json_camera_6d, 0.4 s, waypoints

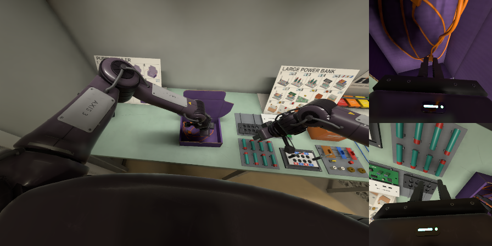R 383 70 631, 1 33 94, -95 29 -9, 34. L 144 37 745, 33 23 91, 11 -97 20, 10. Base. Head 6 58. Camera 698, 0 -52 -85
{"right": {"position": [0.383, 0.070, 0.631], "rotation": [0.305, 0.898, -0.317, -0.952, 0.290, -0.094], "gripper": 0.034}, "left": {"position": [0.144, 0.037, 0.745], "rotation": [-0.936, -0.029, 0.349, 0.107, -0.973, 0.204], "gripper": 0.010}, "base": [0.000, 0.000, 0.000], "head": [0.099, 1.021]}

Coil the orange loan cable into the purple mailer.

{"right": {"position": [0.383, 0.071, 0.631], "rotation": [0.305, 0.898, -0.317, -0.952, 0.291, -0.094], "gripper": 0.034}, "left": {"position": [0.147, 0.042, 0.752], "rotation": [-0.930, -0.078, 0.358, 0.155, -0.969, 0.192], "gripper": 0.034}, "base": [0.000, 0.000, 0.000], "head": [0.097, 1.020]}
